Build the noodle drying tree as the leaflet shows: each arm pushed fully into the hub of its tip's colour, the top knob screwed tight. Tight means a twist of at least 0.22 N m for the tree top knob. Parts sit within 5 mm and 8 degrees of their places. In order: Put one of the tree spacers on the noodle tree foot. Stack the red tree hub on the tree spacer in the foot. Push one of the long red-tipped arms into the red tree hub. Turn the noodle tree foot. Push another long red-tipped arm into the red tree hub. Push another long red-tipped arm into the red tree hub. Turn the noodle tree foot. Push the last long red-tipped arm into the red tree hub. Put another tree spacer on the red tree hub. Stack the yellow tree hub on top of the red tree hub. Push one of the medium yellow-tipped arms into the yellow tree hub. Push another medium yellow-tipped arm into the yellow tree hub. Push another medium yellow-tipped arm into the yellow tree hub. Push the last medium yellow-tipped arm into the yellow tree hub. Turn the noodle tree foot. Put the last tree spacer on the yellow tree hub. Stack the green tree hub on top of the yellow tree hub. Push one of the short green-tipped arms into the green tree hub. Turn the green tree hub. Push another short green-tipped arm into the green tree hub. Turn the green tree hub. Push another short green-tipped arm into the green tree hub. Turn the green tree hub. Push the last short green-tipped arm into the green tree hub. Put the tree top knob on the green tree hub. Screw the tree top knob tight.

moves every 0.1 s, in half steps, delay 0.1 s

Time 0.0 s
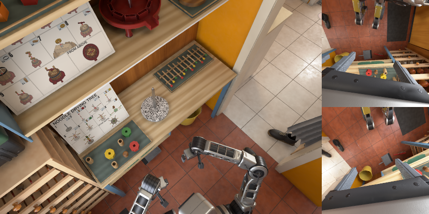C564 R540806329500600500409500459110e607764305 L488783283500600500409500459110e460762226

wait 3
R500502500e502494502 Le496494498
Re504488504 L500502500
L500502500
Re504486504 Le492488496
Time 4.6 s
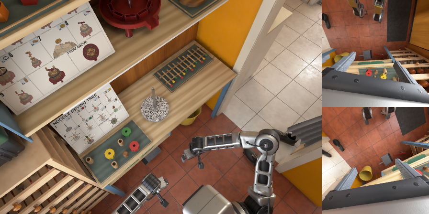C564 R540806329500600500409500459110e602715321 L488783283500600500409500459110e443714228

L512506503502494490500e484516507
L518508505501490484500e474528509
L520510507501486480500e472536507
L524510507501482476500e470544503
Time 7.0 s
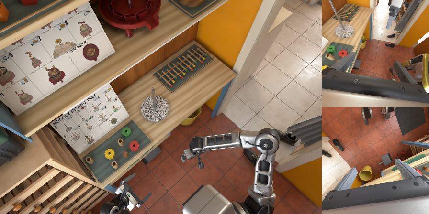C564 R540806329500600500409500459110e602715321 L472790290553562558571506429110e431760187

L476506491494480496500
L484504495496488498500
L490502498496494498500
hold
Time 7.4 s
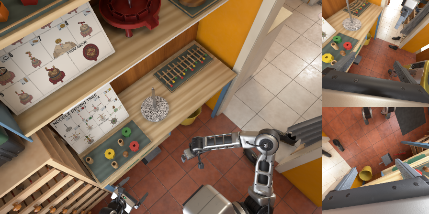C564 R540806329500600500409500459110e602715321 L467791289546564561579501439110e432758184

hold
hold
R500500498
R494504492496502504500
R483508479488504511500
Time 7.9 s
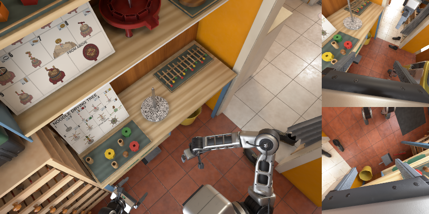C564 R540806329499600500409499459110e602715321 L467791289546564561580500440110e432758184

R470512465479506519500
R458512452469510525500
R447508442461514532500e523546529
R439500439456520540500e529554529
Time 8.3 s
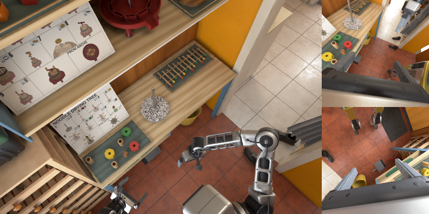C564 R532808320484597482408478467110e605720325 L467791289546564561580500440110e432758184

R431488441452528544500e537566530
R430472453446538547500e543576528
R431460475442546549500e551582524
R438452505442556547500e555586515
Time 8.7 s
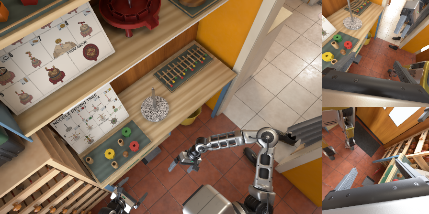C564 R516803308442568456421440511110e615738332 L467791289546564561580500440110e432758184

R452452536442564543500e562592507
R469462568442572537500e568592497
R492478596443578529500e565586487
R519502615445580521500e569580477
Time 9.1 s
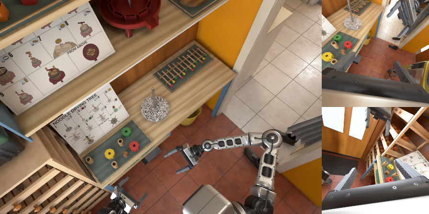C564 R509795319411535470454439565110e625752333 L467791289546564561580500440110e432758184

R548526624446582510500
R572552621450580500500
R591568610454576494500e564548455
R604584591457570488500e560540453
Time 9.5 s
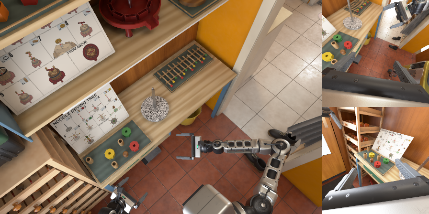C564 R520803345405528516508470595110e639767326 L467791289546564561580500440110e432758184

R613590571459564484500e550524456
R612586551463556482500e544514458
R608580531469546479500e538512460
R597568518473538481500
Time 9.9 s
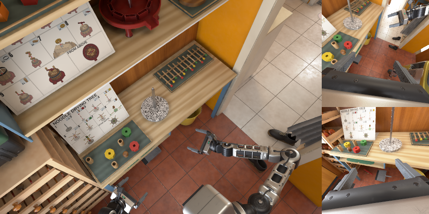C564 R548824360428551547552496585110e653773314 L467791289546564561580500440110e432758184

R580554506479530483500
R560540501483522487500
R538526498490514490500
R518512499496508496500
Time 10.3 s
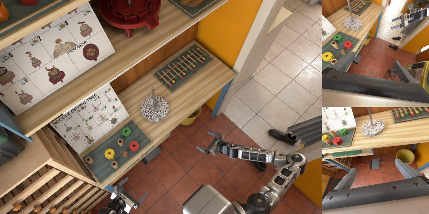C564 R561833361441563551566500576110e656772311 L467791289546564561580500440110e432758184

hold
R500498502500500500500
hold
hold
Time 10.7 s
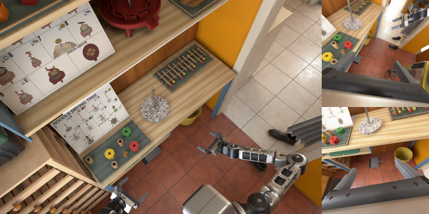C564 R562833361443564551567500574110e657772310 L467791289546564561580500440110e432758184

B500500497
B500500489
B500500477
R502502500 B500500465
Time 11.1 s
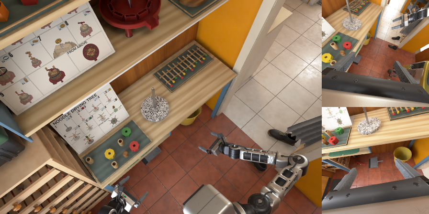C564 R565833361444564553569500573110e658772309 L468791291548564560578500438110e432758185

B500500455
R502500500 B500500445
L502500502 B500500437
B500500431
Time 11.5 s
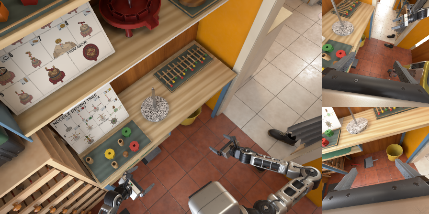C564 R588833357454564562580500560110e671772288 L480791305557564551566500425110e426758209

B500500427
B500500424
R502500498 B500500424
B500500425
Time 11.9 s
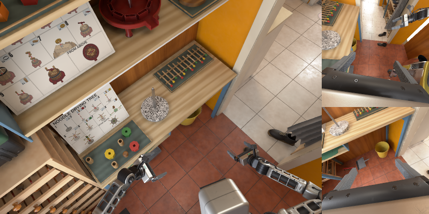C564 R613833347467564569590500543110e679772268 L497791318566564538550500413110e424758231

R500500500 B500500429
B500500434
B500500441
B500500450
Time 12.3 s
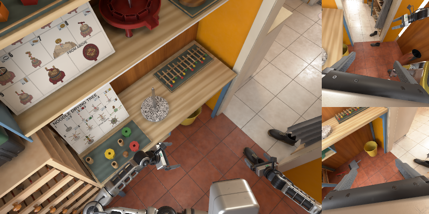C564 R639833330484564575598500521110e685772233 L519791329573564522529500404110e429758265

L498500500 B500500460
R498500502 B500500471
B500500483
R498500502 L498500500 B501500494
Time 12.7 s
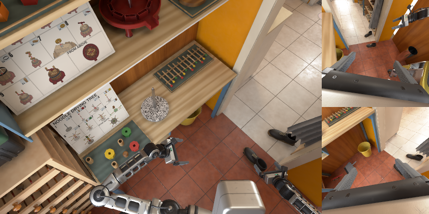C564 R647833323491564576599500512110e685772223 L528791332575564515520500402110e432758275

B505500500
B513500501
R500502502 B522500500
B531500500
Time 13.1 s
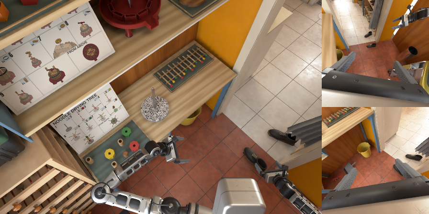C564 R649833327491564576599500511110e686772227 L530791336575564515520500402110e434758281

B538500500
B545500499
B551500499
B556500500
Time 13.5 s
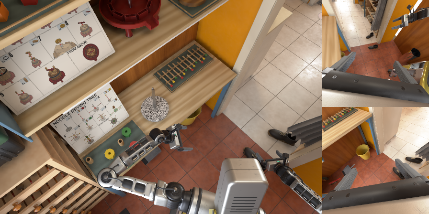C564 R654833342492564576599500511110e690772239 L535791352575564515520500402110e438758294

B561500500
L500500500 B565500499
B567500499
B569500500
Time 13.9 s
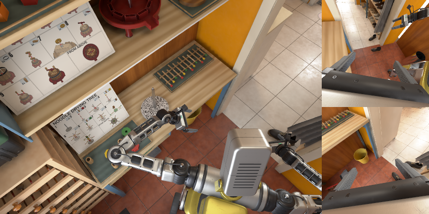C564 R664833372492564576599500511110e701772271 L545791382575564515519500402110e449758326

B570500500
B569500500
B567500499
B565500499
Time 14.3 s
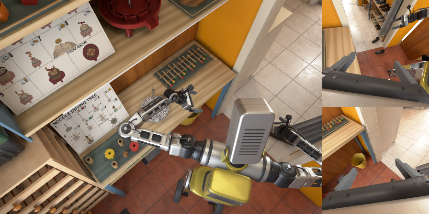C564 R673833401492564576599500511110e710772300 L554791411575564515519500402110e458758355

B562500500
B558500500
B553500500
B547500500
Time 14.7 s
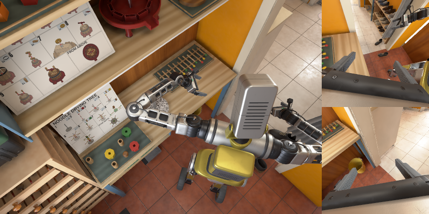C564 R681834426492564576599500511110e718772325 L562791436575564515519500402110e466758380

B540500500
B533500499
B525500500
B517500500
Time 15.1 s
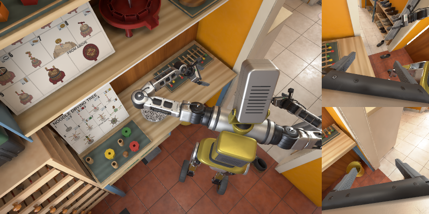C564 R685834439492564576599500511110e722772337 L566791449575564514519500402110e470758392

B508500500
B502500502
B499500508
B500500517
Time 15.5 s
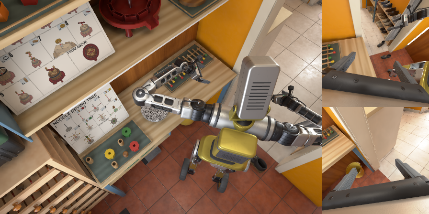C564 R686833442491564576599500511110e723772341 L567791452575564515520500402110e471758396

B500500526
R498500502 B500500534
L498500498 B500500541
B501500548
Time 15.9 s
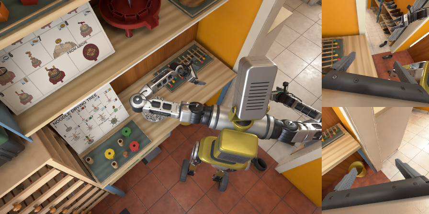C564 R677833450485564575598500520110e723772351 L558791449574564521528500404110e468758387

B501500554
B500500561
L498500500500498500500 B500500566
R498500500 B500500571
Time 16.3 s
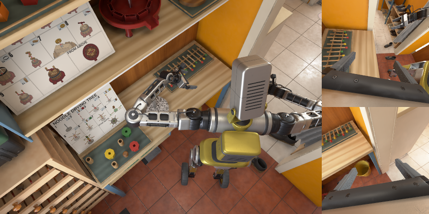C564 R658833463472564571593500536110e721772372 L541791441569564534544500410110e463758366

B500500575
B500500578
B500500580
R500498500500498500500 B500500581
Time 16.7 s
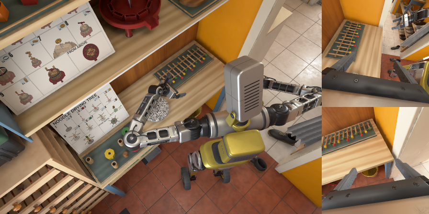C564 R630834476456564563582500557110e712772401 L521791427559564549564500424110e463758336

B500500581
B500500581
B500500580
B500500578
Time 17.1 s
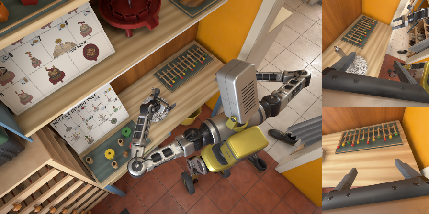C564 R597833481442564550565500576110e696772429 L504791407545564562581500442110e470758305

B500500575
B500500571
B500500566
B500500560
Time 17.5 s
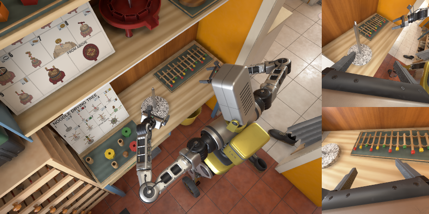C564 R568833479432564535546500589110e675772451 L493791385530564571592500462110e484758278

R502500500 B500500554
B500500548
B500500541
B500500533
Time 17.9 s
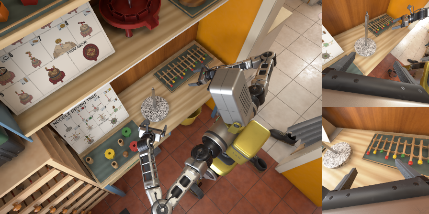C564 R547833473427564524532500595110e656772463 L488791369518564575597500477110e497758260

R502500500500502500500 L500500502 B500500525
B500500517
R502500502 L500500502500502500500 B500500509
hold
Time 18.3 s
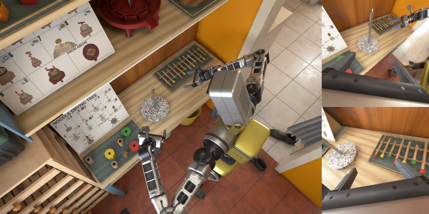C564 R539833469426564520526500597110e647772468 L487791362513564576599500483110e505758253

hold
hold
hold
R492502508500506500500 L488510499500496500500
R485502519500514500500 L474524497500492500500
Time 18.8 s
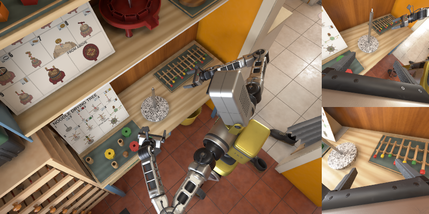C564 R539833470426564520526500597110e646773468 L487791362513564576599500483110e505758253

R472504533500526500500 L452544494500484500500
R460506546500536500500 L434560491500478500500
R453506556500542500500 L421572490500474500500
R451506560500546500500 L413580488500470500500
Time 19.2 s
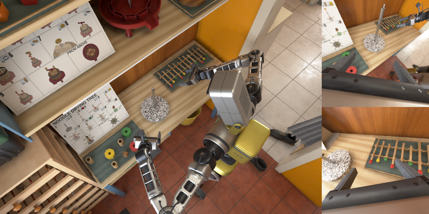C564 R533834477431564533543500590110e639776470 L478800361505564577600500494110e504758253

R455506556500544500500 L409584488500468500500
R460504550500540500500 L409584486500468500500
R472502535502528500500 L411582486500468502500
R483502521502516500500 L411582486498468502460
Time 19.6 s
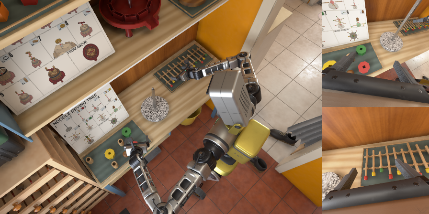C564 R522836490446564554571501570110e620784472 L456820358485564575598499519110e498764258

R492502510500510500500 L413580490498470500460
R496500506 L420578494500474500464
R498500502 L434570503500480500500
L452558510500486500500
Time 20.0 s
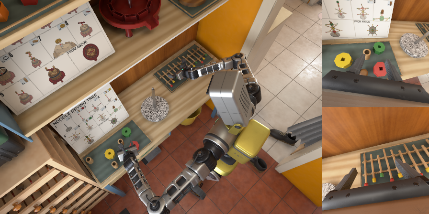C564 R521836492450564558576500565110e618784471 L438838356471564571592500539056e492772265

L471540513500492500500
L484522511
L494508506
L498504502
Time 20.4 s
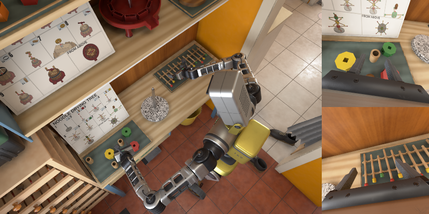C564 R521836492450564558575500566110e618784471 L433845358467564569590500543056e489776269

L498502502
hold
hold
hold
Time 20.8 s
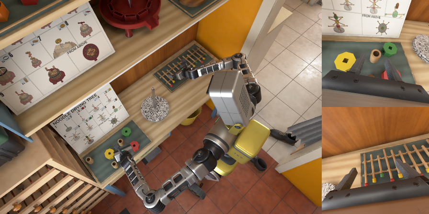C564 R521836492449564558575500566110e618784471 L432846359467564569590500543056e489777270

hold
L498506506
L495514514
L491524522
L489532529500498502500
L489532527
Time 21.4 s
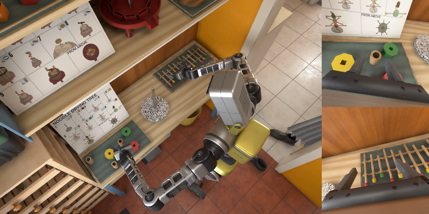C564 R521836492450564558575500566110e618784471 L431848362467564569590500543056e488779273

L489526523e489514527
L493520514
L494510508
L498506504
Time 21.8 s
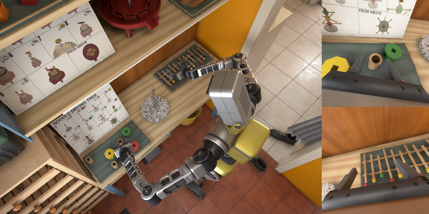C564 R521836492450564558575500566110e618784471 L429855367466564569590501544056e485784279

hold
hold
hold
L500500498500500500460
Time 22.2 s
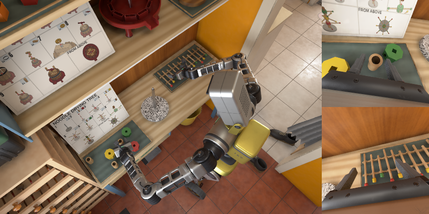C564 R521836492450564558575500566110e618784471 L429855367466564569590500544056e485784279

L500500498500500500460
L500500500500500500464
hold
hold
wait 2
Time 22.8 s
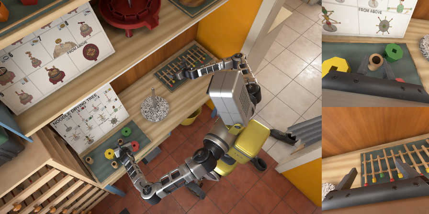C564 R521836492450564558575500566110e618784471 L429855367466564569590500544032e485784279

hold
L500488500
L502472500
L508452504500504498500
L517434513500508498500
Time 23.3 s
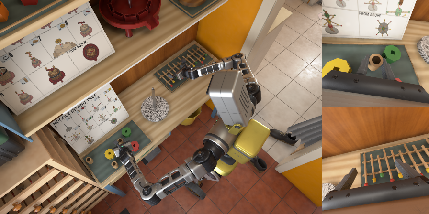C564 R521836492450564558575500566110e618784471 L429851367466564569590500544032e485782278

L531416527500514500500
L548408536500520500500
L562404545500526500500
L569404553500530500500
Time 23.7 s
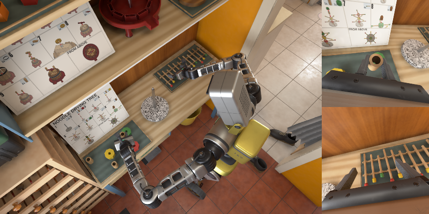C564 R521836492450564558575500566110e618784471 L437833373475564572595500533032e486776275

L573404555500532500500
L575404553500532500500
L573404553502532500500
L573404553502532498500e481484531
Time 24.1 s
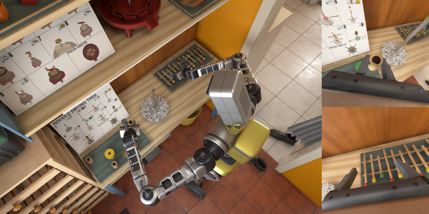C564 R521836492450564558575500566110e618784471 L453811385492564576600501510032e484772276

L573406553500532498500e478480539
L572406551500532500500
L566412547500530500500
L558422541500526500500
